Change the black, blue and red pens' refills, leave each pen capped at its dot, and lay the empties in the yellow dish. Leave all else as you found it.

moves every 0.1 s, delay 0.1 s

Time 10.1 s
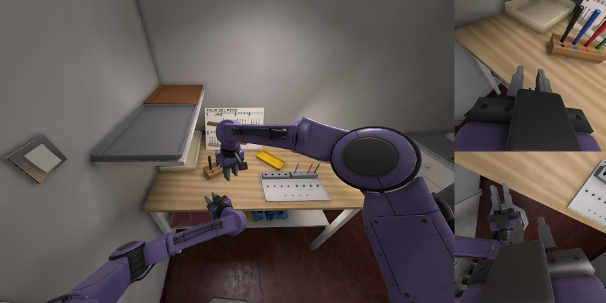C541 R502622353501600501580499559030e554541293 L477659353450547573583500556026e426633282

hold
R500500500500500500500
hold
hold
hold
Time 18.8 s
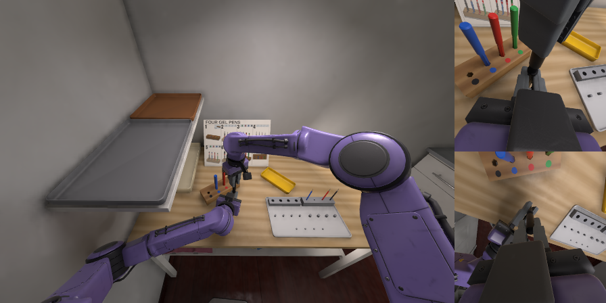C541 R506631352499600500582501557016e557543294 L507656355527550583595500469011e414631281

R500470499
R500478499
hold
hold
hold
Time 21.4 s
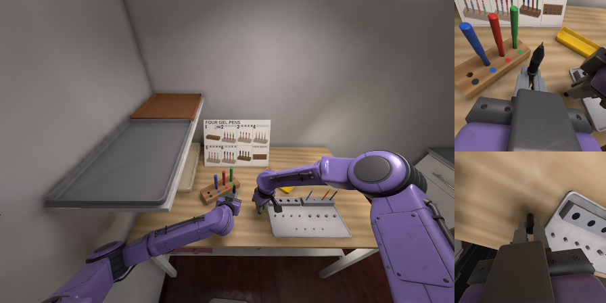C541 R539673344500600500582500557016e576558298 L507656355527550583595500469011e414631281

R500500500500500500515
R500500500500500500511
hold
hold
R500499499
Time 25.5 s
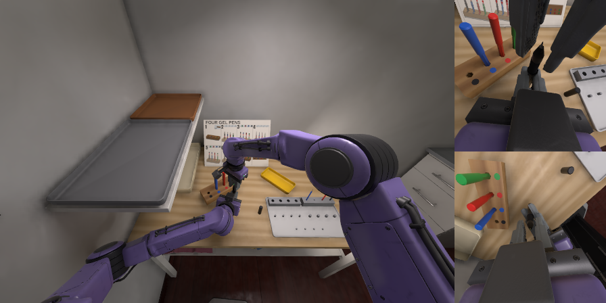C541 R506640352500600500574500432022e544541291 L507656355527550583595500469011e414631281

R500501500
hold
R500500500501500500478
hold
hold
hold
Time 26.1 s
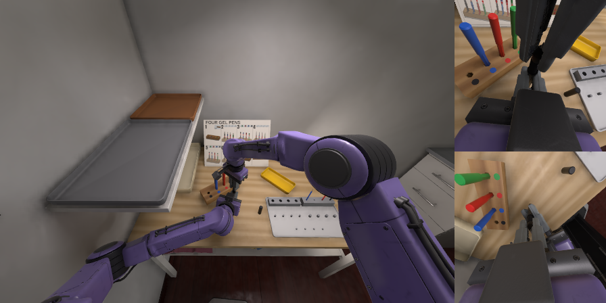C541 R506640352500600500574500432011e544541291 L507656355527550583595500469011e414631281

R500500500500496500500
R500500500500477500500
R500500500500454500500
R500500500500437500500e522509509
R500500500500430500500
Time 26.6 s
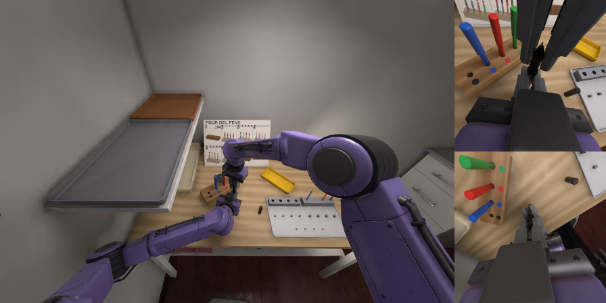C541 R506640352500600500594500467011e548542292 L507656355527549583595500469011e414631281

R500500500500428500500
R500500500500427500500
R500500500500427500500e523515509
R500500500500427500500
R500500500500427500500
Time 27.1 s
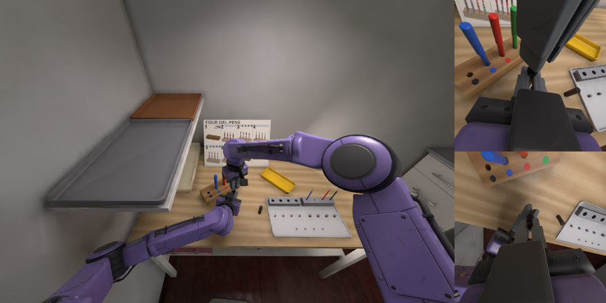C541 R506640352500600500577500564011e557547296 L507655355527550583595500469011e414631281

R500500500500427500500e519518508
R500500500500427500500
R500500500500427500500
R500501500500427500500e515520506
R500501500500427500500
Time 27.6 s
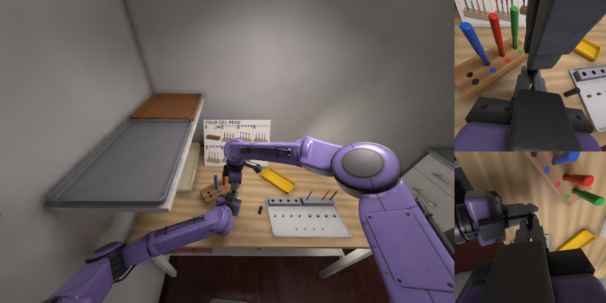C541 R506640352500600500483500599011e564555299 L507656355527549583595500469011e414631280

R500501500500427500500
R500500500500427500500e511520504
R500500499501427500500
R500500499501427500500
R500500499500427500500e509519502
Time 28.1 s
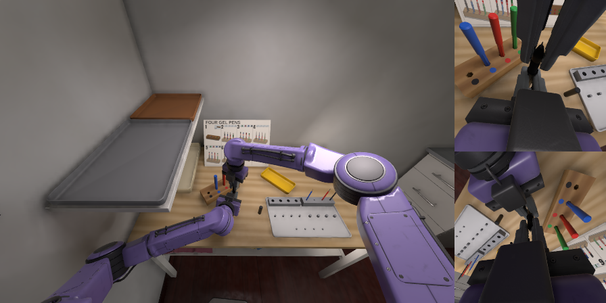C541 R506640352500600500406500535011e569563300 L507656355527549583595500469011e414631280

R500501500500427500500
R500501500499427500500e506521502
R500501500500428500500
R500500500500432500500e505518501
R500500499500438500500
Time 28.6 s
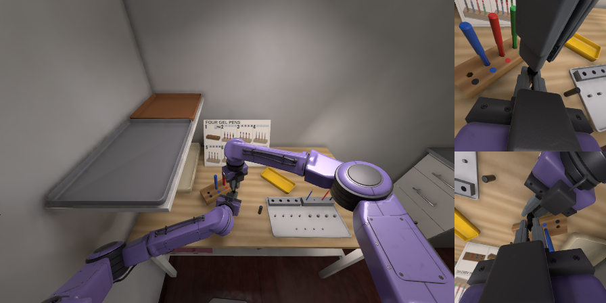C541 R506640352500600500422500438011e571570301 L507656355527549583595500469011e414631280

R500500499500453500500
R500501500500469500514
R500501500500484500508
R500500500500497500500
R500500500500521500500e498498501
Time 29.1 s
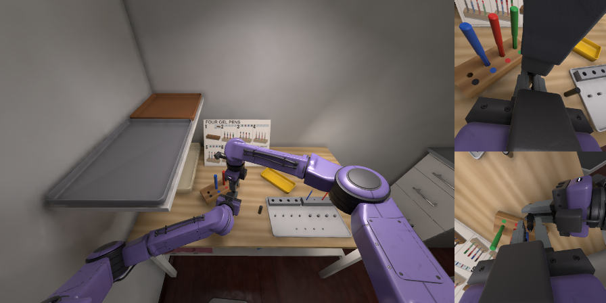C541 R506640352500600500456500410019e572573301 L507655355527550583595500469011e414631281

R500500500500545500500
R500500500500563500500
R500499500500570500500e496484499
R500499499500573500500
R500499500500573500500
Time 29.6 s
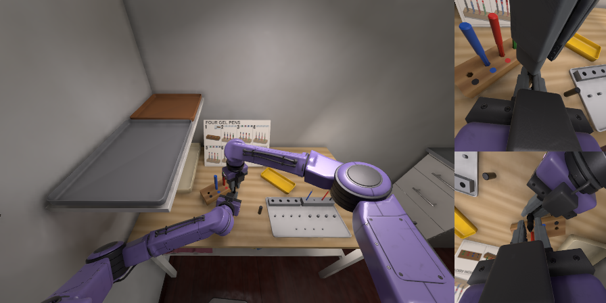C541 R506640352500600500405500468019e571568301 L508656355527550583595500469011e414631281

R500499500500573500500e494482498
R500500500500573500500
R500500500500573500500
R500500500500573500500e491482497
R500499500500573500500
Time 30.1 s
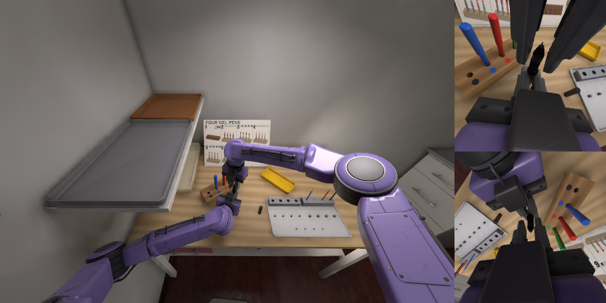C541 R506640352500600500425500566019e567560300 L507656355527550583595500469011e414631281

R500499500500573500500
R501499500500573500500e487482496
R500500500500573500500
R500500500500573500500
R500500500500573500500e483483494
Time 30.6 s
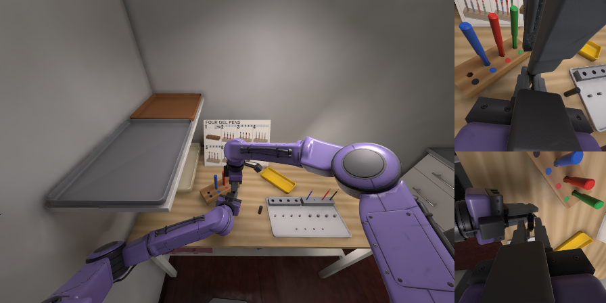C541 R506640352500600500519500598019e562552298 L507656355527550583595500469011e414631281

R500499500500573500500
R501499500500573500500
R500499500500573500500e481485493
R500500500500573500500
R500500500500573500500
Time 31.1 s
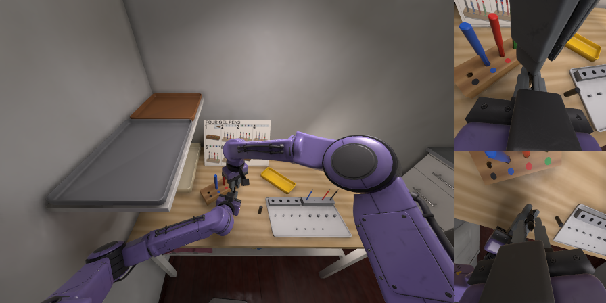C541 R506640352500600500594500533019e554546295 L507656355527550583595500469011e414631281

R500500500500573500500
R500499500500573500500
R500499500500570500500e480492491
R500499500500550500500
R501500500500528500500
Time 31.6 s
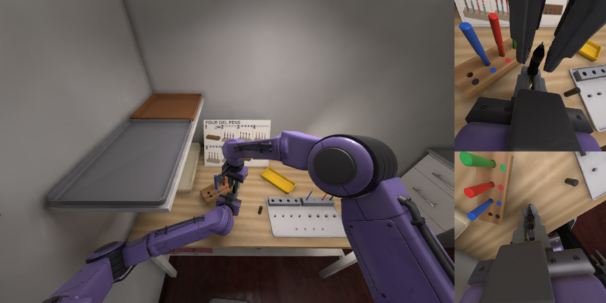C541 R506640352501600500579500439019e545542292 L508656355527550583595500469011e414631281

hold
hold
hold
hold
R500500500500499500481
hold
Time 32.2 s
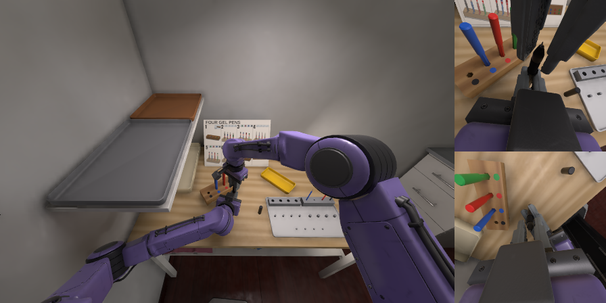C541 R506640352501600500574500432018e545542291 L507656355527550583595500469011e414631281

hold
hold
R500500500500488500500
R500500500500466500500
R500500500500445500500
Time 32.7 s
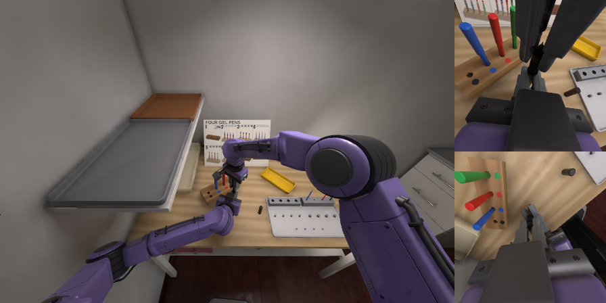C541 R506640352501600500582499443012e546542292 L507656355527550583595500469011e414631281

R500500500500433500500
R500500500499428500500e523511509
R500500500499427500500
R500500499499427500500
R500500500499427501500e523516509
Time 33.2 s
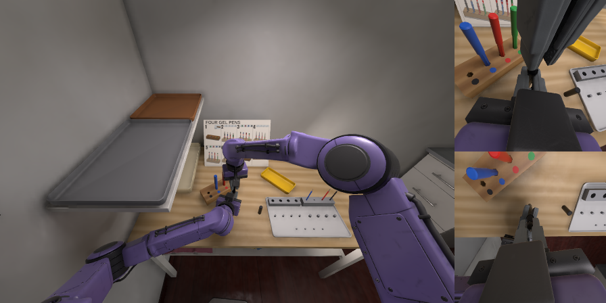C541 R506640352501600500593499538012e554546295 L507656355527550583595500469011e414631280

R500500500500427500500
R500500500500427500500
R500500500500427500500e519519507
R500500499499427500500
R500500500500427500500
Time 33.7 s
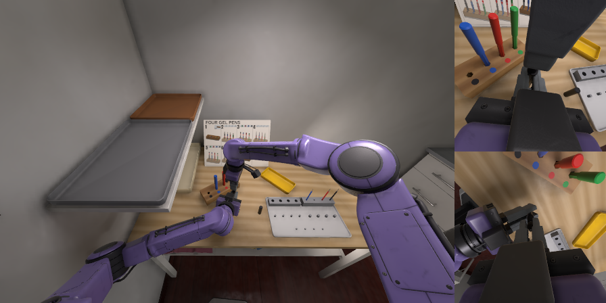C541 R506640352500600500514500599012e562553298 L507656355527549583595500469011e414631280

R500500500500427500500
R500500500500427500500e514520504
R500500499500427500500
R500500500500427500500
R500500500500427500500e509520504
